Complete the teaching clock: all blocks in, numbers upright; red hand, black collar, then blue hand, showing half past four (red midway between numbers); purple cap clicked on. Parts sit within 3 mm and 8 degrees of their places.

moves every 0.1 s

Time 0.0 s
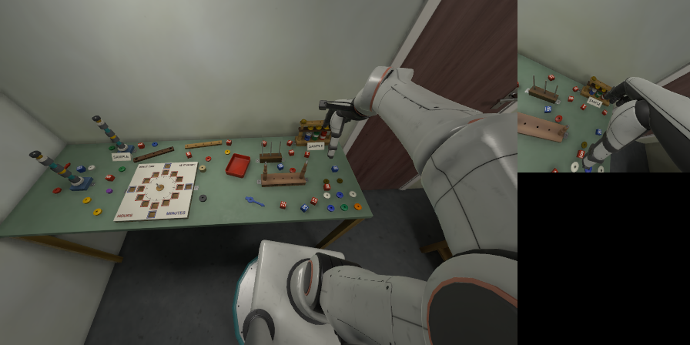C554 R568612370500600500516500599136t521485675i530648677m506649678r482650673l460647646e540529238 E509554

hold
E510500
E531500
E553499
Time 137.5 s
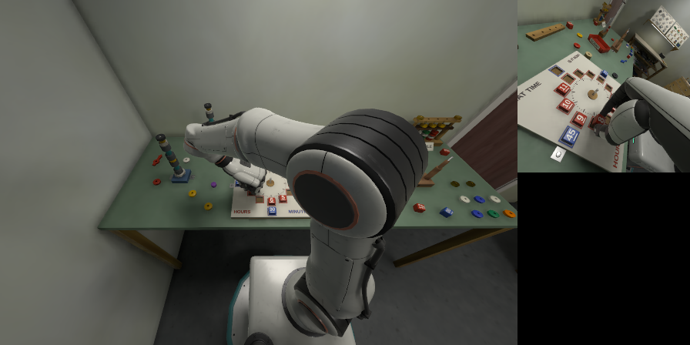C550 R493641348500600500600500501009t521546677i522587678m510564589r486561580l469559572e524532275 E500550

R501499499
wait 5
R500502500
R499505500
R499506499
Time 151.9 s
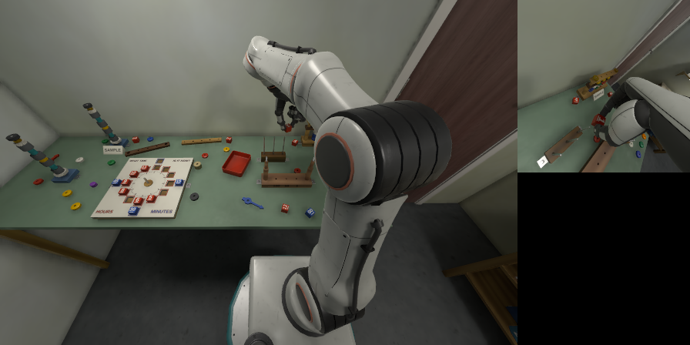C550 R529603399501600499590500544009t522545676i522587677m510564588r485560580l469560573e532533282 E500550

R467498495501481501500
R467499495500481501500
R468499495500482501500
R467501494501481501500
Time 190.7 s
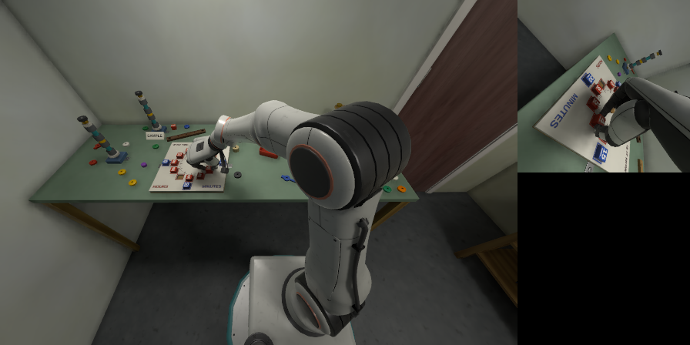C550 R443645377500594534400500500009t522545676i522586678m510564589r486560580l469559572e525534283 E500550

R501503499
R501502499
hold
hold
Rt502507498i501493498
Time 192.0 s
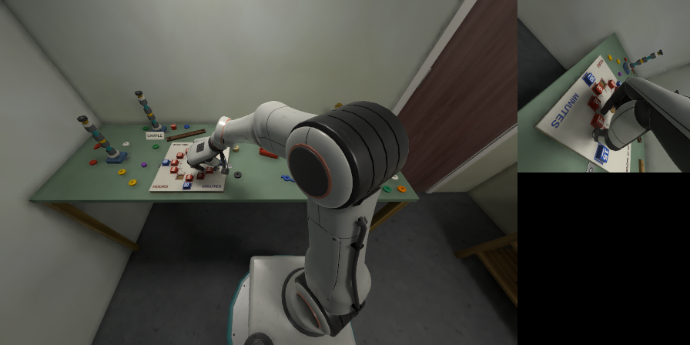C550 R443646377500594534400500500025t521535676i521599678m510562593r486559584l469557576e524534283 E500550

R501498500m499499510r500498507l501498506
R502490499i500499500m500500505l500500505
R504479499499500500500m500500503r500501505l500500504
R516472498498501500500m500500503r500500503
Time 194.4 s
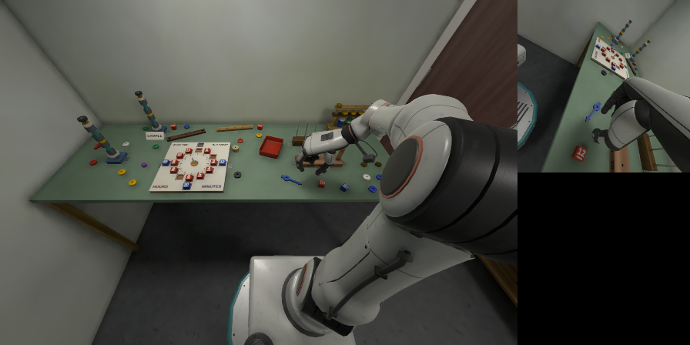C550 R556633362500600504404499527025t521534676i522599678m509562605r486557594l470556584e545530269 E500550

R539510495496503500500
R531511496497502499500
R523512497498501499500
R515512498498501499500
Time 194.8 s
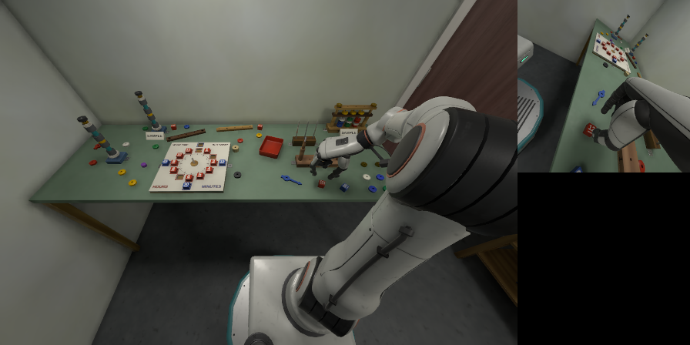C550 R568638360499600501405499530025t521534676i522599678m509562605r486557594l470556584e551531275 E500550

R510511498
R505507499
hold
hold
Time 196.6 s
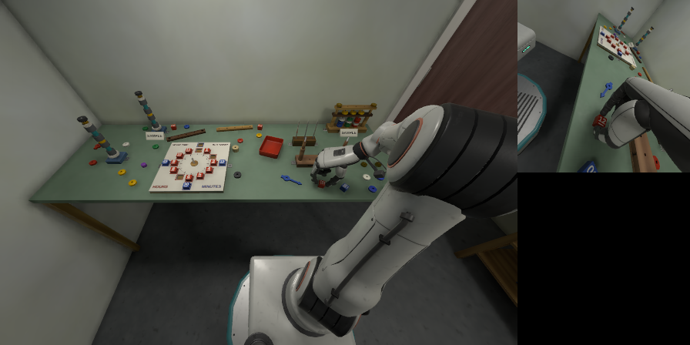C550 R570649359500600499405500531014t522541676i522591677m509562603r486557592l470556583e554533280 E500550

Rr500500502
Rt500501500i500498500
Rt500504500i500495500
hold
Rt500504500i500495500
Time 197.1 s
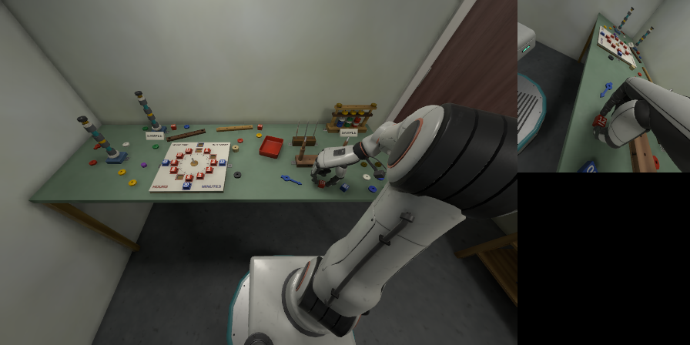C550 R570649359500600500405500531013t522541676i522590678m509562606r486557594l470555584e554533280 E500550

Rt499503500i500495500
Rt500503500i501495500
Rt500501500i500498499
Rt501506498i501493497m500500497r500500497l500501498
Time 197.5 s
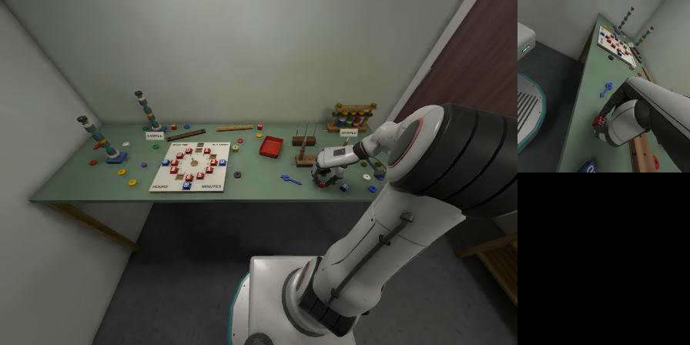C550 R570649359500600500405500531010t521543677i522587678m509562606r486557594l470555584e554533280 E500550

Rt501512497i501488496m500499495r500500496l501501496
Rt502514496i502487496r500500496
Rm500500495r500500496l501501496
Rt501514496m500500495r500500496l501501496
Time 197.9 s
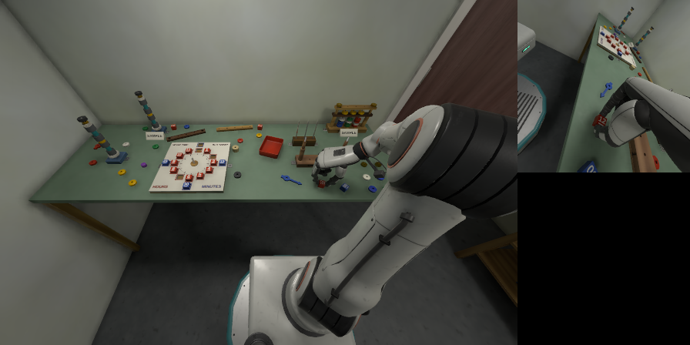C550 R570649359500600500405500531008t522544676i522586677m509561601r486557589l470556580e554533280 E500550

Rr500500496
Rm500500496r500501496l500501497
R500498499m500500496r500501496l500501497
R500489500500501500500
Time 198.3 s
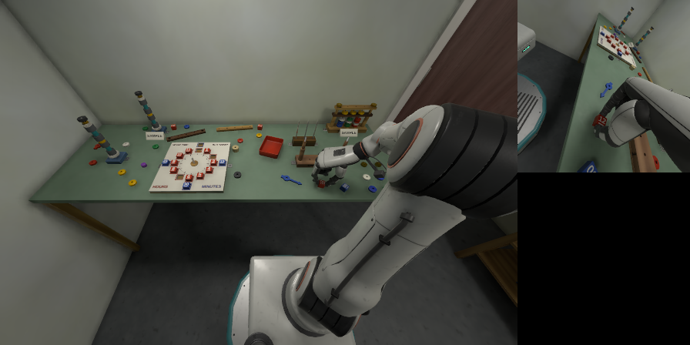C550 R570649359500600500405500531008t521544676i522586677m510562595r486558584l470558576e554533280 E500550

R497478501m500500496r499501496l500501497
R485469505500503500500m500500496
R472467509500506500500
R461471513500509500500t502514496m500501498r500502499l500501499
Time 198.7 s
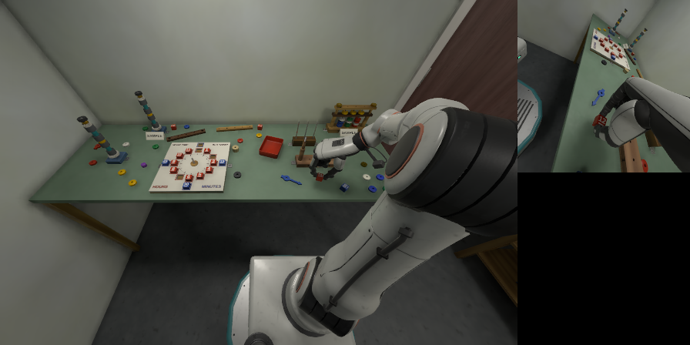C550 R563637362500600500407500536008t521544676i522586677m510562591r486558581l469559573e549531274 E500550

R456479515500511500500m499502498r500502499
R452486516500512500500
R450491517501512501500r499502499
R449496517501512501500
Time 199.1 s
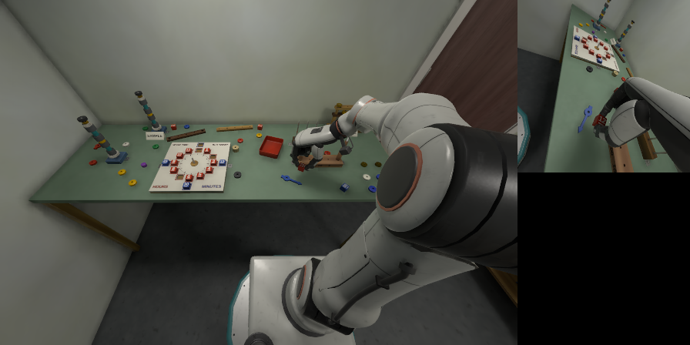C550 R543631369501600499414501551009t522544676i522586677m509564589r486560580l469560572e543529266 E500550

R450499517501512501500
R450500517502513501500
R450500518502513501500
R449500518502513501500
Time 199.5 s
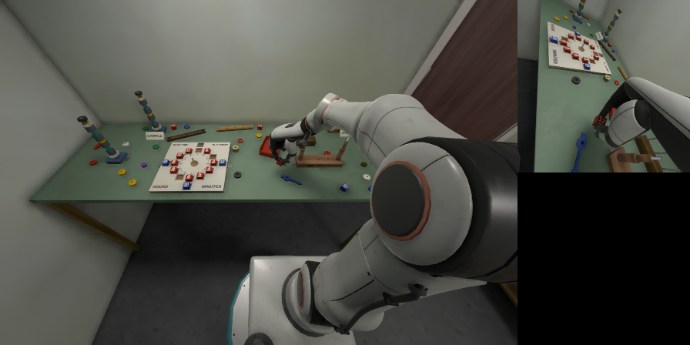C550 R521630377501600498426502567009t522544676i522586677m509564589r485561579l469560572e540529264 E500550

R450501517502512501500
R449500517502512501500
R449499518502512500500
R450500518502512500500
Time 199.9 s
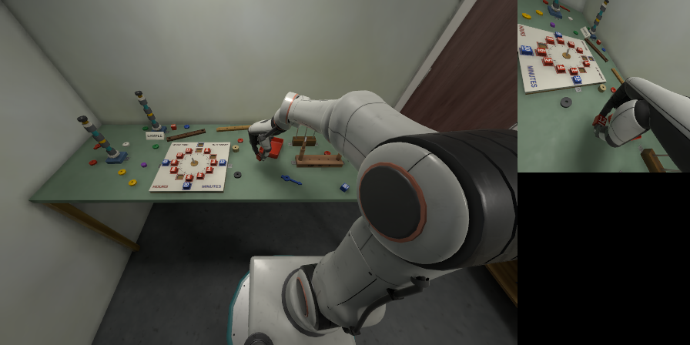C550 R502631384501600498437502578009t522544676i522586677m509564589r485561579l469560572e538529267 E500550

R449500518501513501500
R449500518501513501500
R449500518502512501500
R450500518502512501500
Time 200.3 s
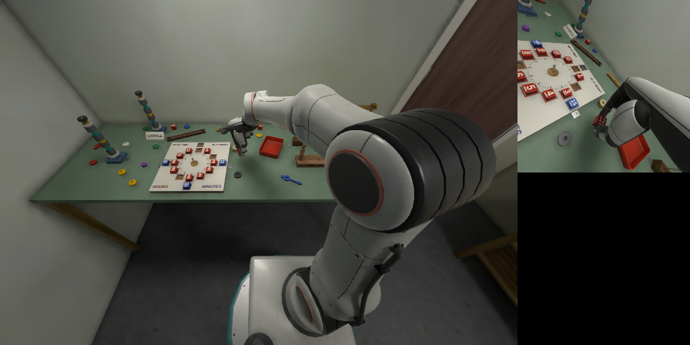C550 R477631393500600498455502589009t522545676i522586677m509564589r485561579l469560572e533531276 E500550

R450500518501512500500
R450501518501512500500
R449501518502512500500
R451501518502512500500
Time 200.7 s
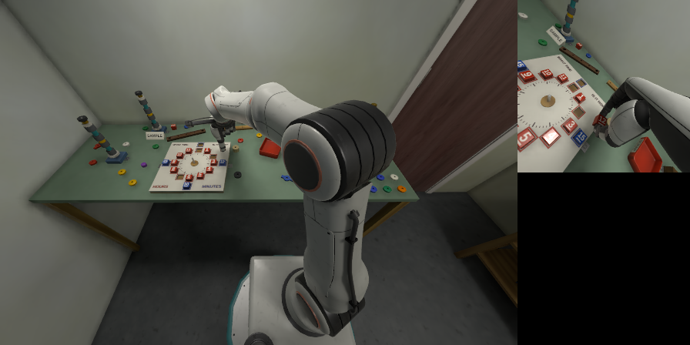C550 R455631400500600499472501596009t522545676i522586677m509564589r485561579l469560572e522536287 E500550

R450501518501512500500
R453504517501512500500
R457506516501511500500
R461507514501509500500
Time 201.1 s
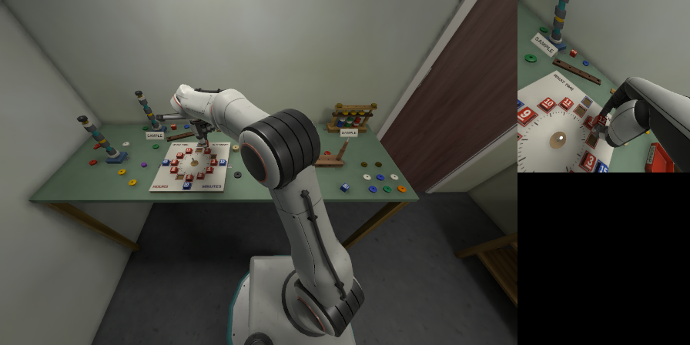C550 R437632407501600499488501599009t522545676i522586677m509564589r485561579l469560572e507546298 E500550

R468509511501508500500
R478513508502506501500
R487517505501503501500
R494516502501501501500
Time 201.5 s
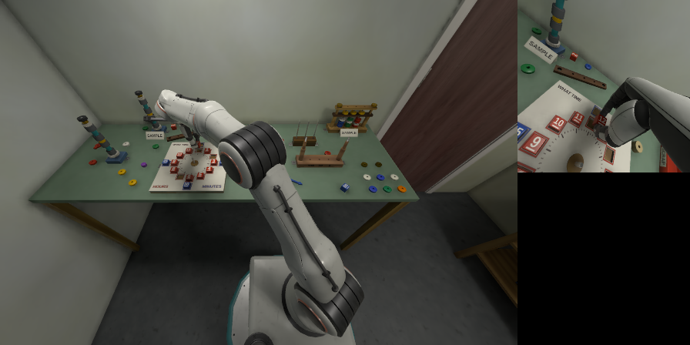C550 R424638412500600499499501600009t522545676i522586677m509564589r485561579l469560572e498555304 E500550

R498512500
R501505499
R501501499
hold
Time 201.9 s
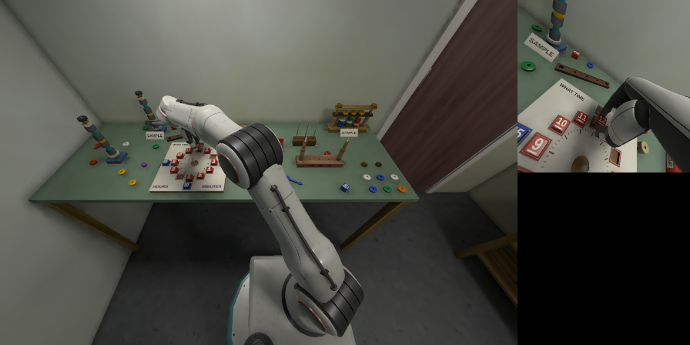C550 R423642412500600500499500600009t522545676i522586677m509564589r485561579l469560572e497556305 E500550

hold
hold
hold
hold
R502497499
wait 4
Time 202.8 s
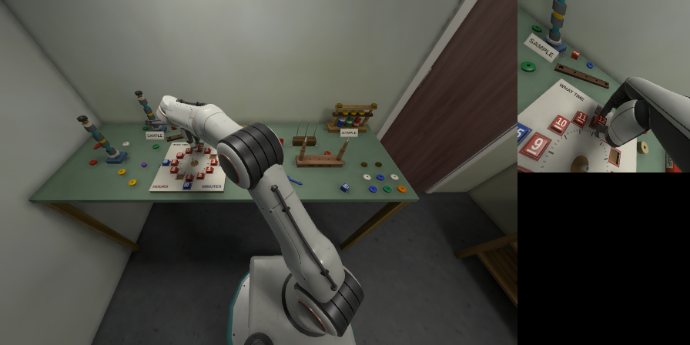C550 R423642412500600500499500600009t522545676i522586677m509564589r485561579l469560572e497556304 E500550

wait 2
R501502500
R502505500
R502505500500501500500
R501503500
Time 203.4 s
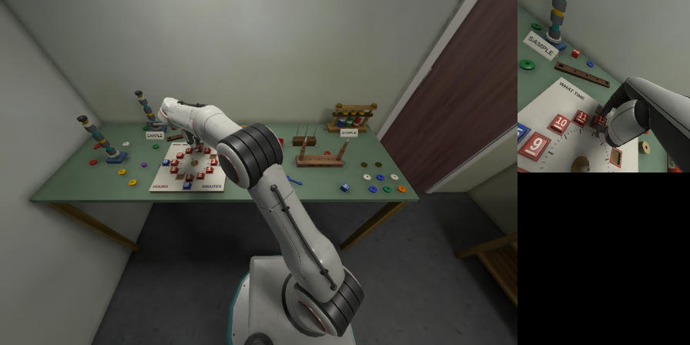C550 R423644413500600500500500600009t522545676i522586677m509564589r485561579l469560572e497556305 E500550

R501503499
R501504499
R501503499
R501503499
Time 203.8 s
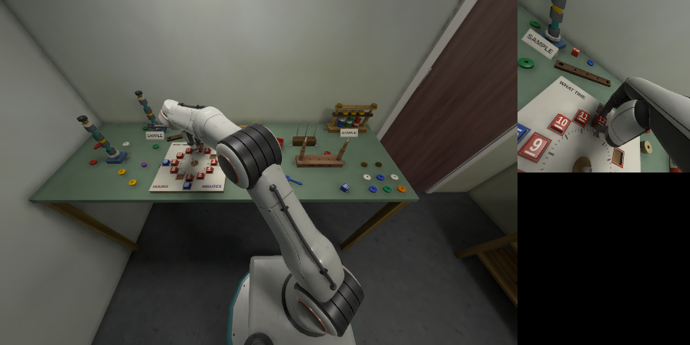C550 R423645413500600500500500600009t522545676i522586677m509564589r485561579l469560572e496557305 E500550

hold
R501500499
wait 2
R501499499t501507498i501494498
R501498499t500499500i500499500
Ri500501500
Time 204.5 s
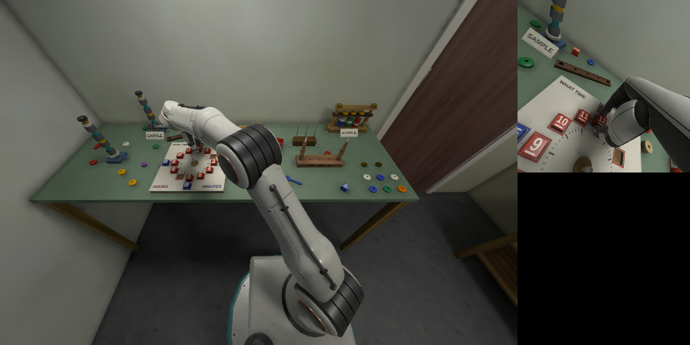C550 R423646413500600500500500600010t522544676i522587677m509564589r485561579l469560572e496557305 E500550

Rt500499500i500502500
Rt500499500i500502500
Rt500498500i499503500
Rt500492500i499509500m500499506r500497504l501497503
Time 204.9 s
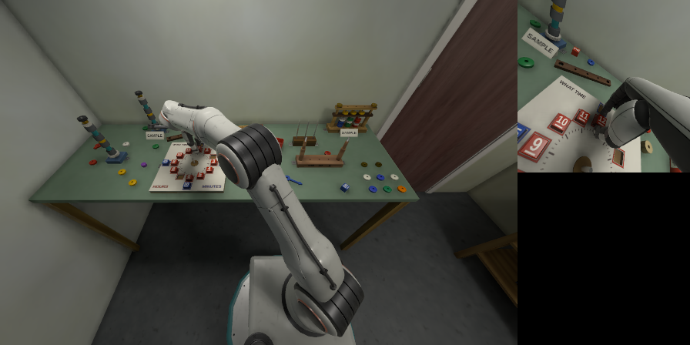C550 R423646413500600500500500600014t522542676i522589678m509564589r485561579l469560572e496557305 E500550

Rr501496505l500498504
Rm500498511r500499507l501497508
R501497499t500501500i500501500m500499512r500499511l501498510
R501488500500499500500t500507500i500495500m500499509r500500508l501499507
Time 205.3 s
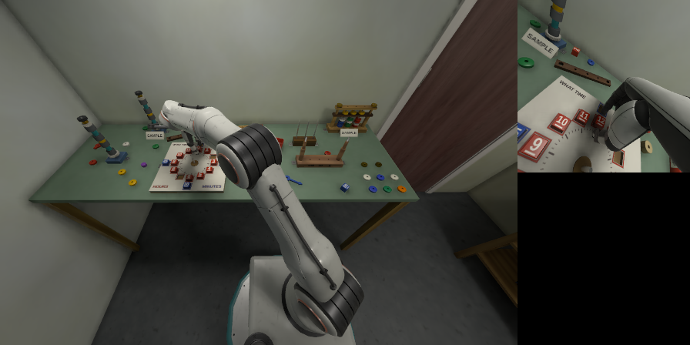C550 R423646413500600500500500600023t522535676i521598678m509561600r486558588l469556580e496557305 E500550

R504478501500498499500t500502500i500499500m500501505r500499506l501500504
R514473507500494498500t500501500i500498500
R525472515500489497500t500506499i501493499m500501498r500500498l501500498
R533477521501485495500t500501500i500498500m500500501r500500501l500500501
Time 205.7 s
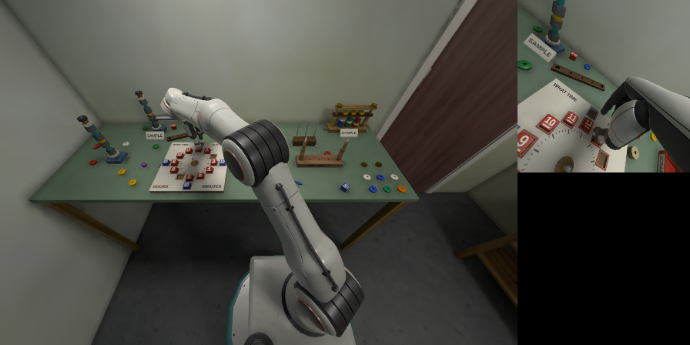C550 R429636416503600500491500600018t522539676i522595678m509562604r486557593l470556584e501554305 E500550

R535484521501483495500t500506499i500494499m500500498r500500498l500500498
R536490522501483495500t500496501i499503501m500500502r500500502l500500502
R537493522502484495500
R537496522503483495500
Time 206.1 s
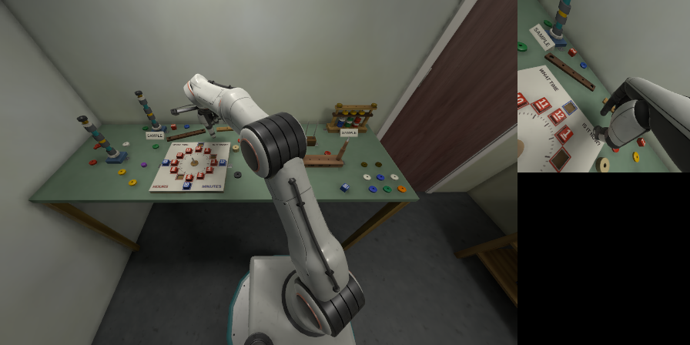C550 R444631426512599504466501594017t522540676i522594678m509562604r486557594l470556584e508552308 E500550

R538497521503483495500
R537499521503483496500
R538499521503483496500
R538500521503483496500
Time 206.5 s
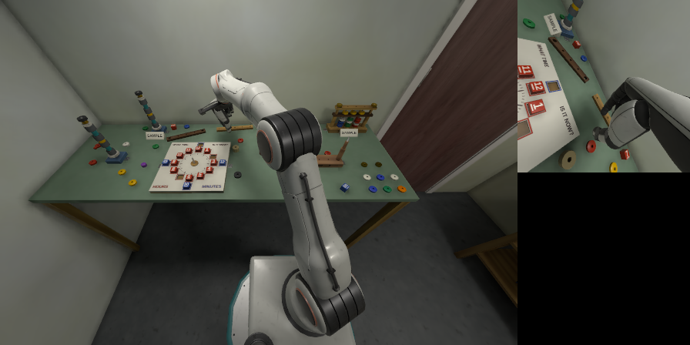C550 R458631435516598511445500584019t522538677i521595678m509562605r486557594l470556585e515552311 E500550

R537499521504483496500
R537499521504484496500
R537499521505484497500
R537501520505483497500
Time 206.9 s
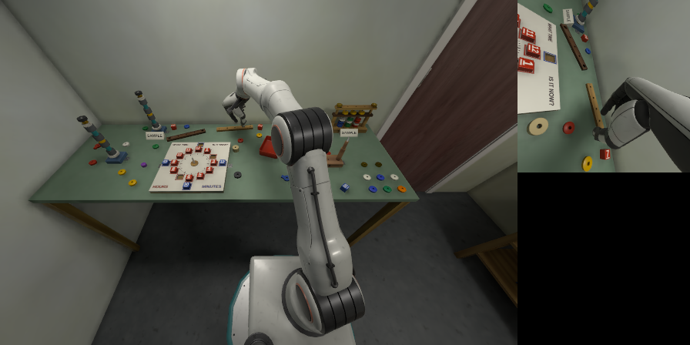C550 R476631447519596522424500565019t522538677i521595678m509562605r486557594l470556585e522554316 E500550

R538502520505483497500
R537505520505484497500
R533508518504486498500
R530508516504487498500
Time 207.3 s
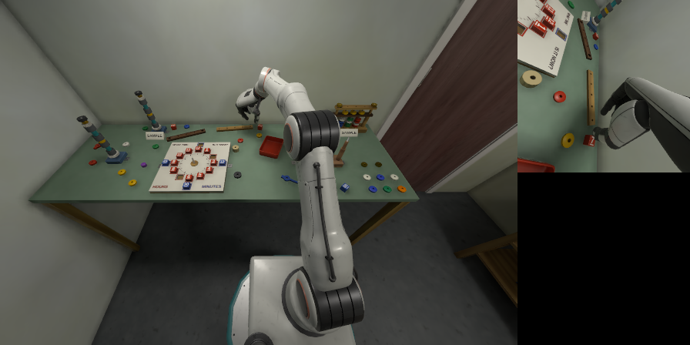C550 R491633456517593533411500545019t522538677i521595678m509562605r486557594l470556585e529559323 E500550

R527508514504488499500
R522509511503490499500
R518511509502493499500
R511511505502496500500
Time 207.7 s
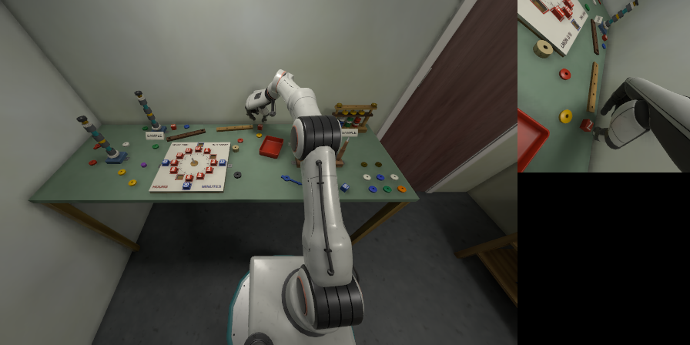C550 R500637461513591539405500532019t522538677i521595678m509562605r486557594l470556585e534565329 E500550

R508509503501497500500
R503505500
hold
R500499499
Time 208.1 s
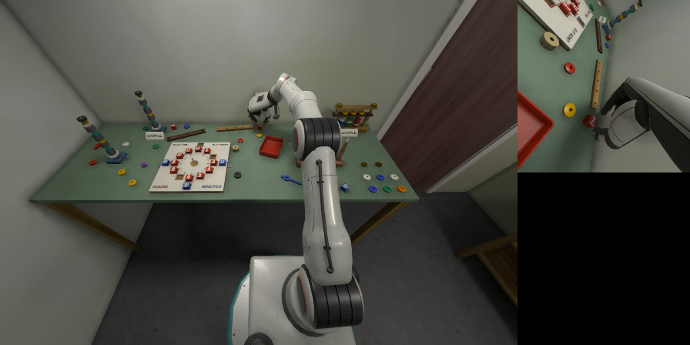C550 R502641463512591540404500528019t522538677i521595678m509562605r486557594l470556585e535567330 E500550

hold
hold
hold
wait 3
R500508499501500500500
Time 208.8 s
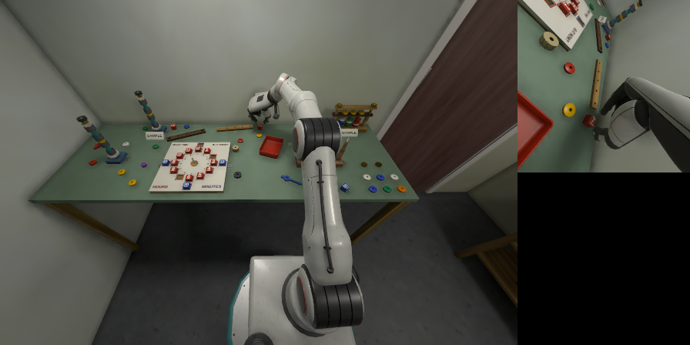C550 R503641463512591540404500528019t522538677i521595678m509562605r486557594l470556585e535567330 E500550

R500517500
R500520500
R500515500
R500508498
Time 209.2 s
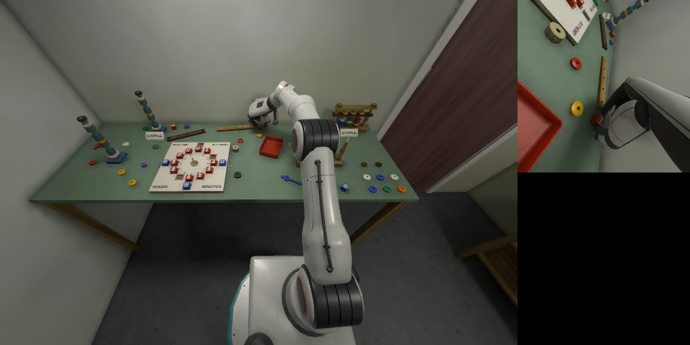C550 R502649463512591540404500528019t522538677i521595678m509562605r486557594l470556585e535568331 E500550

hold
hold
hold
Rt500503500i500496500
Rt500505500i500494500
